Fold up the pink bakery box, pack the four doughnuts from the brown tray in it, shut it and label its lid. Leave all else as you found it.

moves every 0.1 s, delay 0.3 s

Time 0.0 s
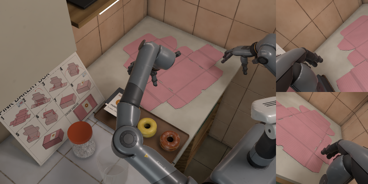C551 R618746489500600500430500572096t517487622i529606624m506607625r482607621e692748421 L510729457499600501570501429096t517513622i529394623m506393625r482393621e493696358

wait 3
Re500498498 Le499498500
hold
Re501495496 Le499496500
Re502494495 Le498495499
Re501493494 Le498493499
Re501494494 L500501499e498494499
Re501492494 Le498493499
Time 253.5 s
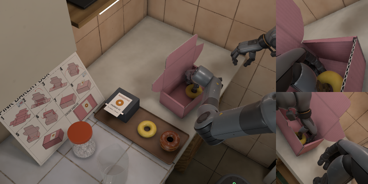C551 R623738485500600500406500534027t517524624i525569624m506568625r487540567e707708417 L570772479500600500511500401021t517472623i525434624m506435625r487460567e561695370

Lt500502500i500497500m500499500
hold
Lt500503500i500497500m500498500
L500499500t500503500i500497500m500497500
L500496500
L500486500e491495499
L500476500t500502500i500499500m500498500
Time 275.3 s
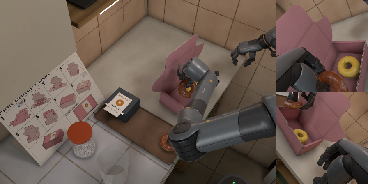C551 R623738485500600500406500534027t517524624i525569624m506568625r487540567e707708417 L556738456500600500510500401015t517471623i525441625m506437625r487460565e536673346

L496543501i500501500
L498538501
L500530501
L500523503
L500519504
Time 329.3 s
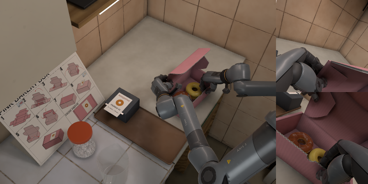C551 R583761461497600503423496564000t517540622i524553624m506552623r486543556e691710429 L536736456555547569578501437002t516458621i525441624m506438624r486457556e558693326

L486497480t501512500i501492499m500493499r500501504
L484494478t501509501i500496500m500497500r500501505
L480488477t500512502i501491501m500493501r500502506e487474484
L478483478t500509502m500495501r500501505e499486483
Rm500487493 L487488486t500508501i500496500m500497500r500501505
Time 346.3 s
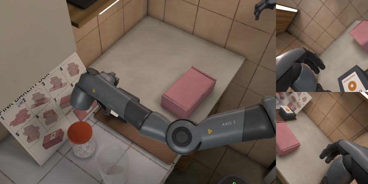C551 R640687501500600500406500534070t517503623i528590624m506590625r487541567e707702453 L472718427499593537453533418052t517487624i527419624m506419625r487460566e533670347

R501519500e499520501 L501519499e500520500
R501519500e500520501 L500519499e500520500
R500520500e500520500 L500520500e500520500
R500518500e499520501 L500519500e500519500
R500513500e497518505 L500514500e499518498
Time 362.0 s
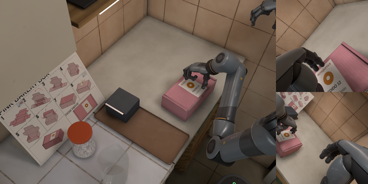C551 R637691499500600501406500534070t517503623i528590624m506590625r487541567e714710466 L567746465492600495573503431071t517497624i528409625m506410625r487460567e577728366

L501513499
L500510499
L500508500
L500507500
hold
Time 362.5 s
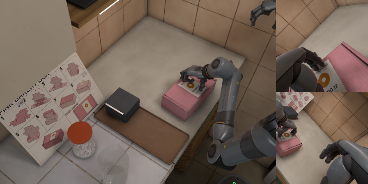C551 R638691499500600501406500534070t517503623i528590624m506590625r487541567e714710466 L566752466494600501574505432071t517497624i528409625m506409625r487460567e577729363

hold
Lt500500499
hold
hold
hold
L500497500
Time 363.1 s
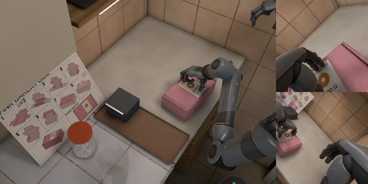C551 R638691498500600501406500534070t517503623i528590624m506590625r487541567e714710466 L566752466494600501574505433072t517498624i528409625m506409624r487460567e577729363

L500486499
L499477497500500500500t500500501
L498473491
L496472479
L494471469
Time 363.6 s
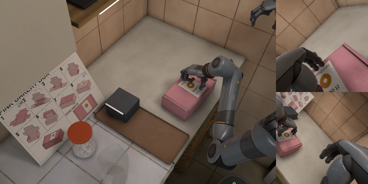C551 R637691499500600501406500534070t517503623i528590624m506590625r487541567e714710466 L566748466494600501574505433072t517497623i528409625m506409625r487460567e577729363

L493472465
L492472464500500500500e494500479
L493472464
L494473466
L496483478
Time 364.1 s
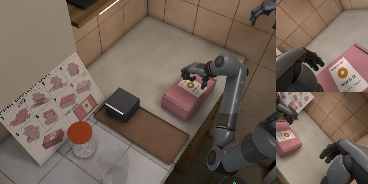C551 R638691499500600501406500534070t517503623i528590624m506590625r487541567e714710466 L563735454494600501574505433072t517498624i528409625m506409625r487460567e576729358

hold
hold
hold
hold
hold
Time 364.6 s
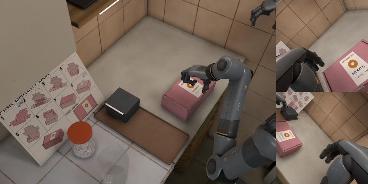C551 R638691498500600501406500534070t517503623i528590624m506590625r487541567e714710466 L561724441494600501574505433072t517498624i528409625m506409625r487460567e574729350

hold
hold
hold
hold
hold
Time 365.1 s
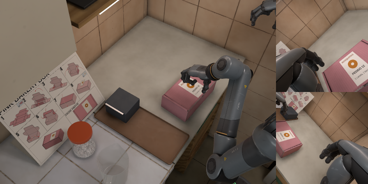C551 R638691499500600501406500534070t517503623i528590624m506590625r487541567e714710466 L561724441494600501574505433072t517498624i528409625m506409625r487460567e574729351

hold
hold
hold
hold
hold
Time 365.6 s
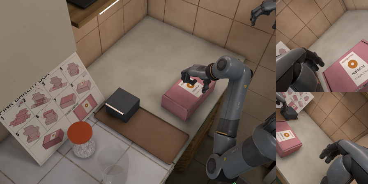C551 R638691499500600501406500534070t517503623i528590624m506590625r487541567e714710466 L561724441494600501574505433072t517498624i528409625m506409625r487460567e574729351

hold
hold
hold
hold
hold
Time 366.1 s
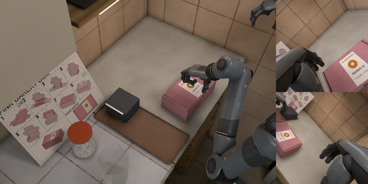C551 R638691499500600501406500534070t517503623i528590624m506590625r487541567e714710466 L561724441494600501574505433072t517498624i528409625m506409625r487460567e574729351

done
